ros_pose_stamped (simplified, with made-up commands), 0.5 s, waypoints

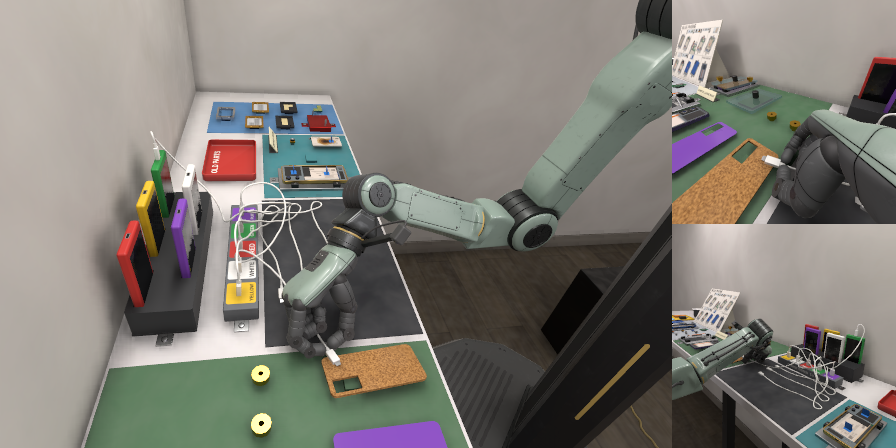R 300 534 3, -48 28 -83, 44 90 5, 0, tips 22 42 129, 25 66 131, 8 52 81, -13 49 72. Base. Camera 107 832 532, 44 -66 -61, -79 -61 9
pose: {position: {x: 0.3003, y: 0.5340, z: 0.0029}, orientation: {x: -0.210, y: -0.935, z: -0.087, w: 0.274}}
gripper: {position: 0.0000}
thumb: {thumb_x: 0.0220, thumb_y: 0.0423, thumb_z: 0.1286}
index: {index_x: 0.0248, index_y: 0.0660, index_z: 0.1313}
middle: {middle_x: 0.0083, middle_y: 0.0523, middle_z: 0.0807}
ring: {ring_x: -0.0135, ring_y: 0.0487, ring_z: 0.0723}
base: {forward: 0.0000, left: 0.0000, turn_left: 0.000}

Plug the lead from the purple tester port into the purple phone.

pose: {position: {x: 0.3003, y: 0.5340, z: 0.0058}, orientation: {x: -0.210, y: -0.935, z: -0.087, w: 0.274}}
gripper: {position: 0.0006}
thumb: {thumb_x: 0.0240, thumb_y: 0.0563, thumb_z: 0.1216}
index: {index_x: 0.0276, index_y: 0.0520, index_z: 0.1232}
middle: {middle_x: 0.0083, middle_y: 0.0534, middle_z: 0.0762}
ring: {ring_x: -0.0135, ring_y: 0.0509, ring_z: 0.0674}
base: {forward: -0.0002, left: 0.0000, turn_left: 0.000}
